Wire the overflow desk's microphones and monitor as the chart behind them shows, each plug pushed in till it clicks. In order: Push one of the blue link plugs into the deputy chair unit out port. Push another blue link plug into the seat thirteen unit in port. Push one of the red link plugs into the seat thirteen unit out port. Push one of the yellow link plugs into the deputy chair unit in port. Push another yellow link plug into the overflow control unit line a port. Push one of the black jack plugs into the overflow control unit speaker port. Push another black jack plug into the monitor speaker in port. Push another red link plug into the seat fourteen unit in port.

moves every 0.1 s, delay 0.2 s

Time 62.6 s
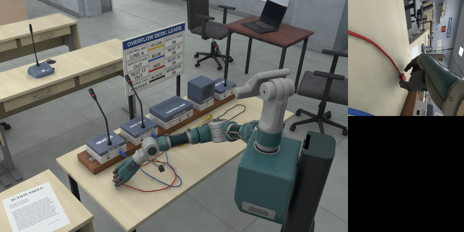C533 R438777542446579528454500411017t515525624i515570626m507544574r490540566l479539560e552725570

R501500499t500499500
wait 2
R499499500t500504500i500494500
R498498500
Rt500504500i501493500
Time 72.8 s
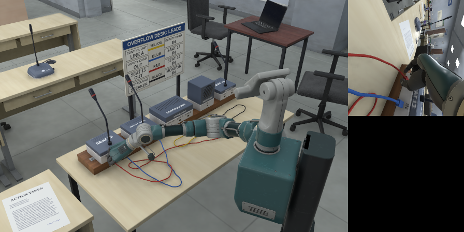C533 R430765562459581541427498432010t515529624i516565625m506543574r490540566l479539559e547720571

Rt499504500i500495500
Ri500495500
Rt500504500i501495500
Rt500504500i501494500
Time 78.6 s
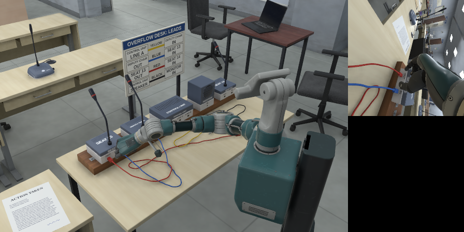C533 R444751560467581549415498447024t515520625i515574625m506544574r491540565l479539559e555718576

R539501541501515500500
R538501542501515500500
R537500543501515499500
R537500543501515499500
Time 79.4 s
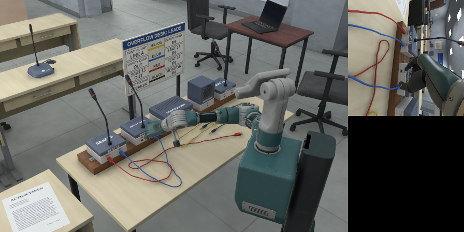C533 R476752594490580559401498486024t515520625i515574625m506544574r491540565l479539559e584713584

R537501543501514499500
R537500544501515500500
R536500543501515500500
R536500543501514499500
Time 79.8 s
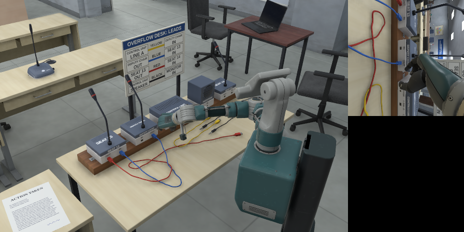C533 R491753612503580560400499506024t515520625i515574625m506544574r491540565l479539559e595706586

R536500543501514499500
R537500544501514500500
R537500543501514500500
R537500543500514500500
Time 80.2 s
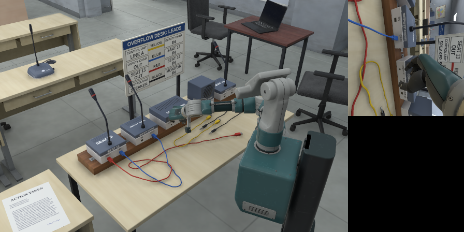C533 R505753628514579559403500523024t515520625i515574625m506544574r491540565l479539559e603701586

R537501543500514499500
R537502544501514499500
R537504543501513499500
R537506542501512500500
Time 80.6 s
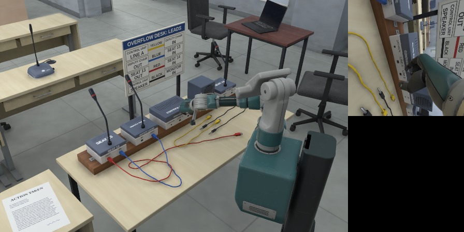C533 R522754648527579555410500544024t515520625i515574625m506544574r491540565l479539559e608696586

R538509541501511500500
R537513539501509500500
R533518534500506500500
R528520527500503500500
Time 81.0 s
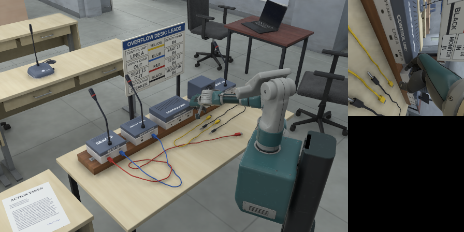C533 R537757665536579550419500558024t515520625i515574625m506544574r491540565l479539559e609696586

R521518519
R516514513
R509508506
hold
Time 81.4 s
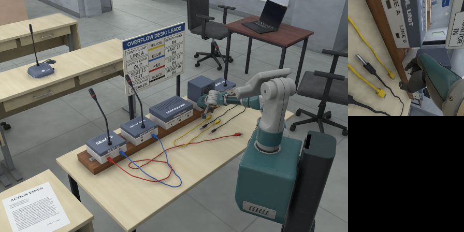C533 R548765676538579548421500561024t515520625i515574625m506544574r491540565l479539559e608698586

hold
hold
hold
R501515494500501500500t500496500i500504500
R501529490e494511499
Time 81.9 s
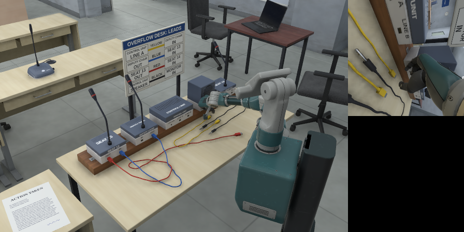C533 R549767677538579549421500561024t515520625i515574626m506544574r491540565l479539559e607699585

R500531491
R501518496
R501509498
R501505498
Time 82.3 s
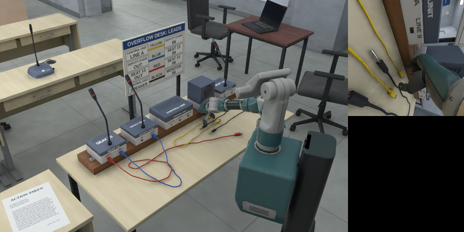C533 R549775675539579548421501562029t515517625i515577626m506544574r491540565l479539559e606702585

R500503498
hold
hold
Rt502500500
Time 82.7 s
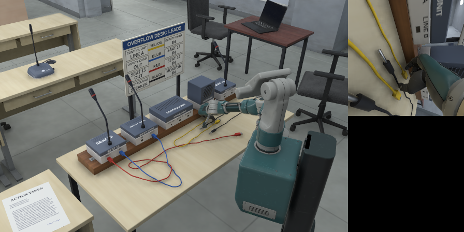C533 R549778675538579548422500562029t514516624i515577626m506544574r491540565l479539559e605704585

Rt503500500
R501499499t502506500i500495500
R501498499t502505500
Ri500494500
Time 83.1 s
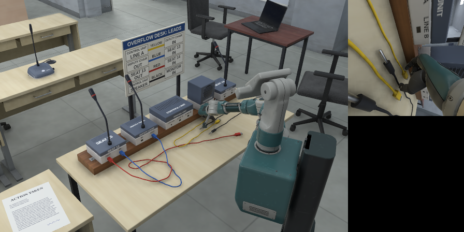C533 R549778675539579548422501562029t513516624i515577626m506544574r491540565l479539559e605704585

Rt501505500i500494500
R500498498i500494500
Rt501504500i500494500
Rt501505500i500494500
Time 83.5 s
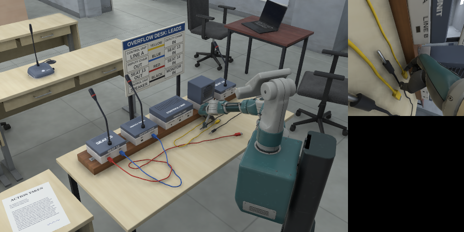C533 R549778675539579548422501562021t514521624i515570626m506544574r491540565l479539559e605704585

R501499499t501505500i500494500
Rt501505500i501494500
Rt501505500i501494500
Rt501505500i501494500
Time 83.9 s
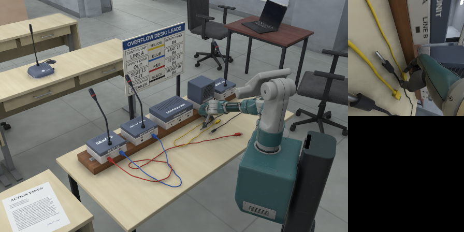C533 R549778675539579548422500562013t514526624i515563626m506544574r491540565l479539559e605704585

Rt500505500i500494500
Rt500505500i500493500
Rt501507498i501492497
R501487497t502518495i503481493m500500497r499500498l500500498
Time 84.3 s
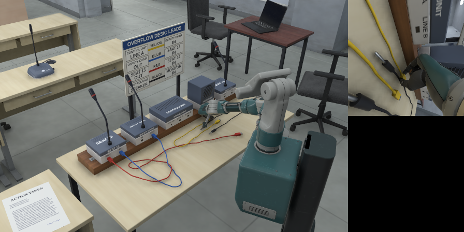C533 R549778675538579548422500562007t514529625i516558627m506544574r491540565l479539559e605704585

R501465495t503528490i505473488r500500497l501500497
R500445492501499500500t503530489i505472487m500500497
R499439490501497500500m500500497r500500497l501501497
R497441487500496500500m500500497r500500497
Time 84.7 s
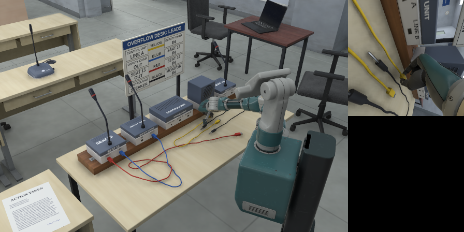C533 R549770674539579548421500562004t514530625i516555626m506544572r490540563l479539557e607700585

R493443484499495500500m500500497l500500498
R487448477499491500500t507528489m500500497r500500497l500500498
R481454469500487500500
R476464462500484500500m500500497r500501497l500501498
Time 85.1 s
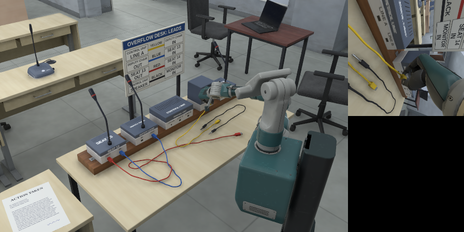C533 R547747669535578551418500557003t510531624i517555626m506544568r490540560l479540554e615687585

R471473457500482500500
R468481455500481500500t508528490m500500497l500501498
R467486455500480500500m500501498r499501499
R467491455499480500500
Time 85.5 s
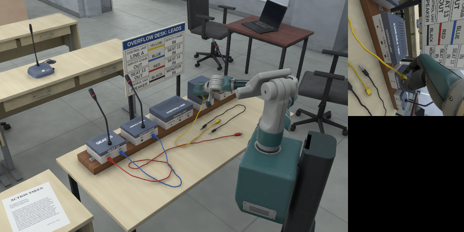C533 R536733654523578558407500537003t511532624i517555626m506544565r491541557l479541552e620679582

R467493455499480501500
R467496454499480501500t509528489r500502499l500501500
R467498455500480500500
R467500455500480500500
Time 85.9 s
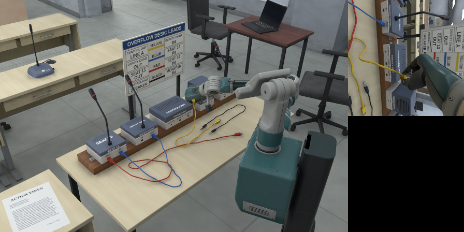C533 R522729637506578562400500510004t511531624i517555626m506545563r490542556l478541551e621677582

R467501455500480500500
R467503455499480500500
R467505456500480500500
R467508456500480500500
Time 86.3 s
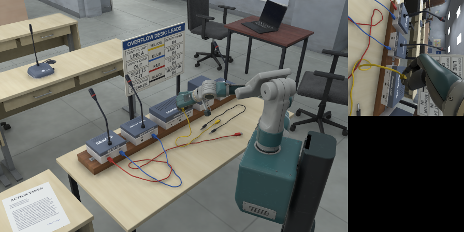C533 R508729619489578561402500482004t511531624i517555626m506545563r490543556l478542551e618681583

R466509456500479500500e479524505
R466511457499480500500e476525504
R465514458499480500500e472527503
R463520463500481500500e468531501
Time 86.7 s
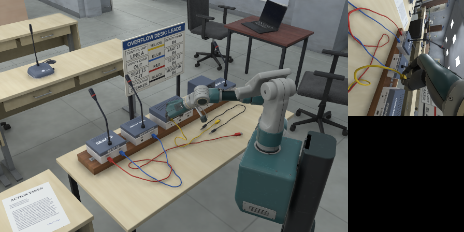C533 R493733602472578556411500455004t512531624i517555626m506545563r490543556l478542551e610691586

R461525472500482501500e464531499
R464530486500487500500
R472532500500493500500
R480529509500497500500
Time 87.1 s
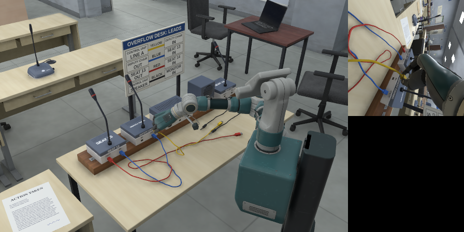C533 R477741589459579546425500434004t512531624i517555626m506545563r490543556l478542551e597703586

R487523511
R492514508
R497506503t509528489
hold
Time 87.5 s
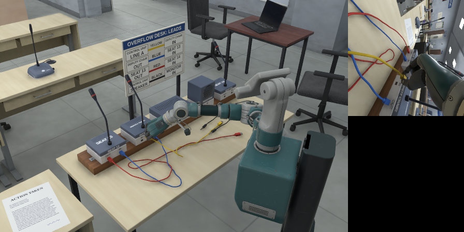C533 R469752592457579544428500431004t512531624i517555626m506545563r490543556l478542551e588711585

hold
hold
hold
R500506501498502502500
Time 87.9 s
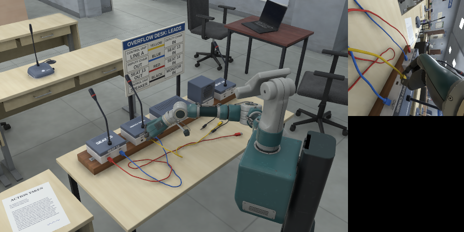C533 R469753593457579544428500431004t513531625i517555626m506545563r490543556l478542551e587712585

R500514503495503505500
R499522504493505507500
R498524506492506508500
R496519507494505506500
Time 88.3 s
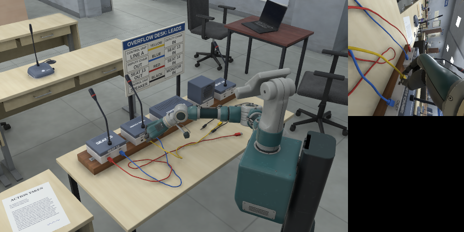C533 R469757594455579542426494433004t513531625i517555626m506545563r490543556l478542551e588713584

R495511507497503504500
R494502505
R496500503500500501500
hold
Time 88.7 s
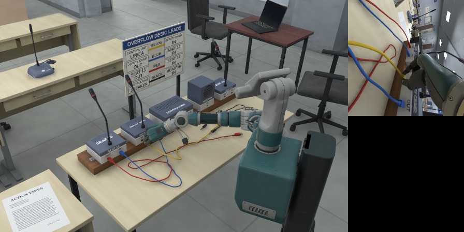C533 R467764597452578539423483438004t514531625i517555626m506545563r490543556l478542551e588718582

R500499499
hold
hold
R500499498503499498500
R500499499505498497500
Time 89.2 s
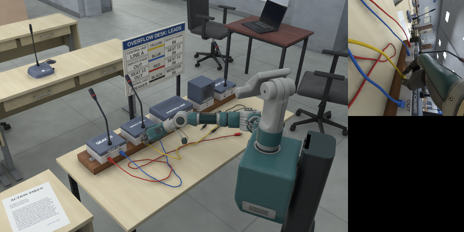C533 R466764598451578539423483438004t514531625i517555626m506545563r490543556l478542551e587719582

R499498499
R499499500501499499500
R498499501
R498499501
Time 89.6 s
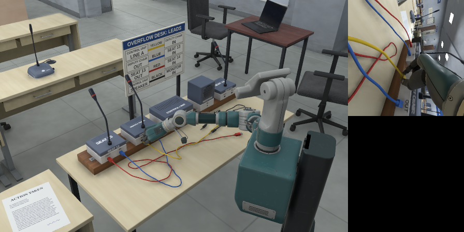C533 R465764598453578541424488436004t514531625i517555626m506545563r490543556l478542551e586718582

hold
R500499499
hold
hold
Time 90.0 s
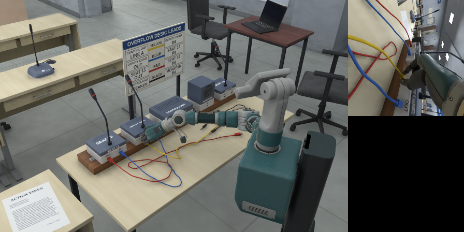C533 R465764599453578541424488436004t514531625i517555626m506545563r490543556l478542551e585718582

hold
Rt506533486i506467482
R499499500500499500500t508545476i509457470
R498499502t508546474i510455468
R497499505500499500500
R496499507501498500500
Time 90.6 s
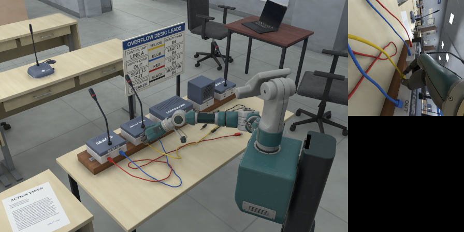C533 R465764599453578541425488435004t514531625i516555626m506545563r490543556l478542551e584719582

R495499509501498501500t506541477i511451466
R495499510501498501500t504536480i512446463
R496499511t501532483i513443462
R496499510500499500500t499527485
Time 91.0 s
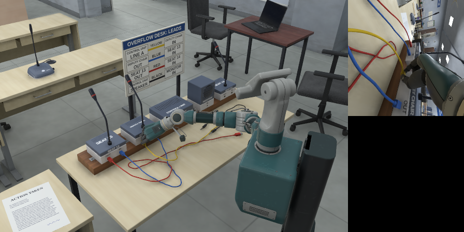C533 R463764600451578539427488433000t520543621i515565628m506545563r490543556l478542551e582719581

R497499511500499500500t496525486i514440461
R497500510501499500500
Rt492523487i513439460
R499502505501502500500t497527482i513442465
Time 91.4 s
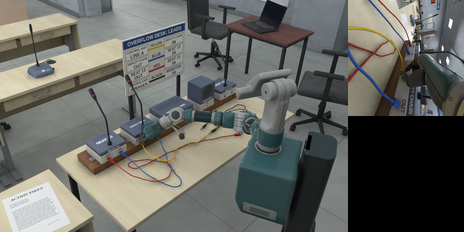C533 R462763602450578537429487431000t525548619i514568628m506545563r490543556l478542551e580720581

R501502501501504500500
hold
R501502501
hold
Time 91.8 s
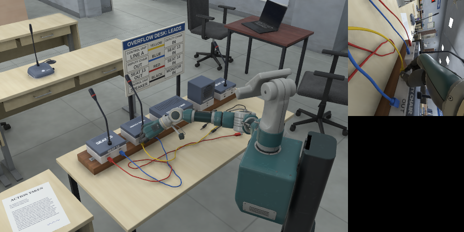C533 R462763602451578539427488432000t525548619i514568628m506545563r490543556l478542551e580720581

hold
R503501502t495524485i512444469m500500499
Rt494518490i510450476
R504502501t493511495i508457483
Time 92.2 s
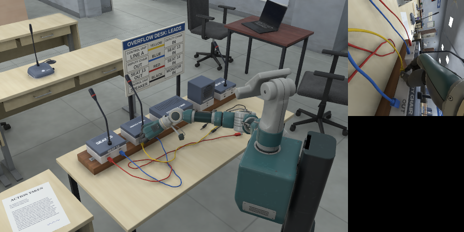C533 R462763602451578539427488433000t526548619i514568628m506545563r490543556l478542551e580720581

R506502501t493507497i507461486
R507502501t493506498i506465489
R507502502t493507497i505471491
R505502503t494509497i504476493
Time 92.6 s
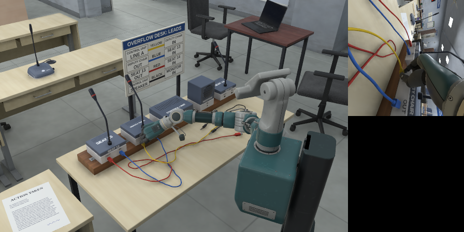C533 R463764601451578539427488433000t524543622i515564628m506545562r490543556l478542551e581720581

R504502503t495509496i503478493
Rt497510496
Ri502480494
Rt499511496
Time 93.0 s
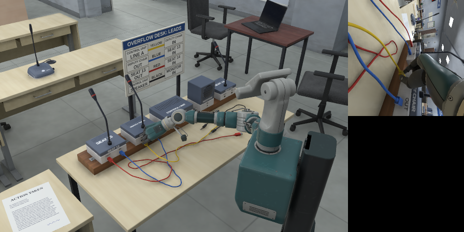C533 R465765601451578539427488433001t521538623i515562628m506545562r490543556l478542551e583720581

Ri503482495
hold
R501499501t499510497i503483495
R503499499
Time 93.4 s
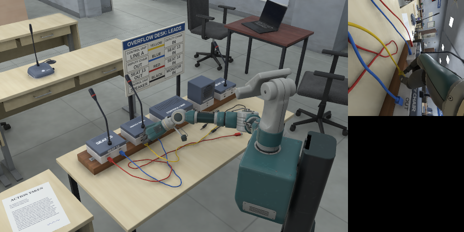C533 R465765601451578539427488433001t521537623i515562628m506545562r490543556l478542551e583720581

R504499499499498500500i502482495
R502498500497494498500
R500497500495490496500t495505498i502487495
R498496499495488496500t496504499i502489496
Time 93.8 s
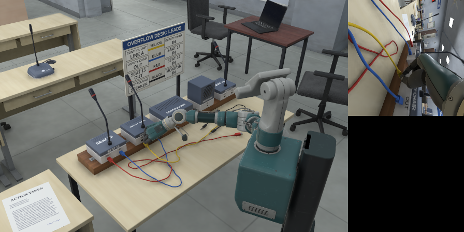C533 R466765601451579537428488432000t521541622i517551625m506545562r490543556l478542551e584719582

R499496498495490497500t495495502i500500501m500499512r500497510l501497509e484499499
R500497499t496499502e491498500
Rt496501501
Rt498504500l500500502
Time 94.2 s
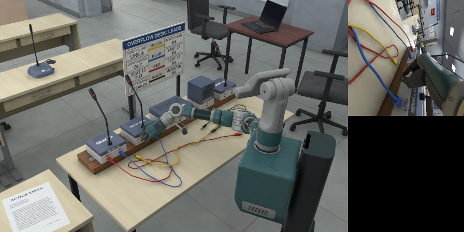C533 R465764601450583525438486423000t518538624i517551625m506543568r490541561l479540555e579720581

R499498494501499500500t499498500i499506500r500500501
R493494482505498500500t500491500i499512500
R487493470509496499500t500485500i499516500
R485500466511496499500i499513500
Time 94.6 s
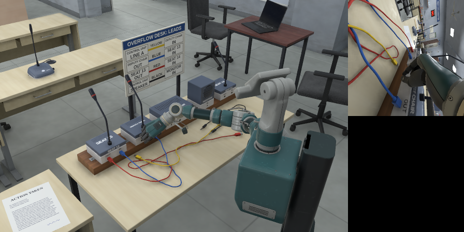C533 R465763600450583525439486422000t515538625i516554625m506544574r490540566l479539560e578719581

R487509469509496500500
R491513476507497500500
R495511484504498500500
R497505492502499500500
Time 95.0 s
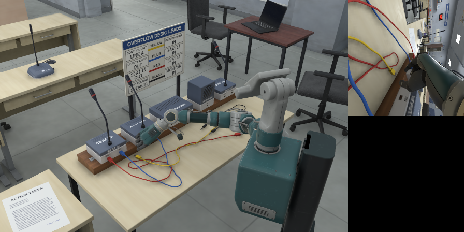C533 R459764588449580533443497418017t515525625i515569625m506544574r490540566l479539560e576719581

hold
hold
hold
R499511500t500505500i500497500
R497522501501499500500i500496500
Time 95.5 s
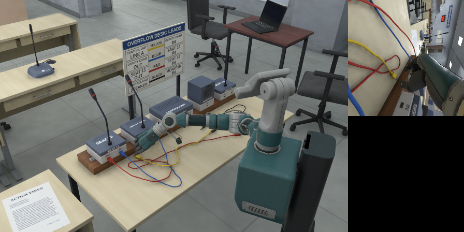C533 R458767585449579534444500417018t515524625i515569625m506544574r490540566l479539560e574721580

R497526501t500502500i500498500
R499519500t500505499i500496499m500500499r500500499l500500499
R501513499t500501500i500498500m499500500r499500500l501500500
R502508498t500504499i500497499r500500499
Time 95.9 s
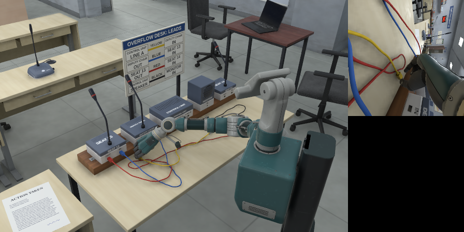C533 R456774586449579534445500417012t515528625i515567625m506544574r490540566l479539560e572724578

R503504497t501506498i501494498m500500498r500500498l500500498
R505501496t500499500i499500500m500500501r500500501l499500500
Rt500497501r500500501l500500501
Rt500497501i500503501
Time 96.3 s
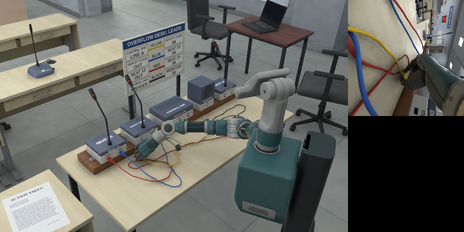C533 R457777586448578534445500417006t516533623i516563624m506544573r490540565l479539559e572726577

R501500498t500498501i500501501l501500500
Rt500499500
hold
Rt500506500i501496500
R501500498t500505500i501495500
Rt500505500i501494500
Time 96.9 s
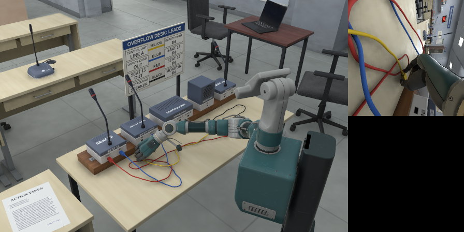C533 R458777585448578535444500417010t515529624i515564626m506543574r490540566l479539559e574726577

R501500498t500505500i501493500
Rt500501499i500496499
Rt501511497i502487496m500500498r500500499l500500499
R501499499t502520493i504478492m500500497r500500497l500500497
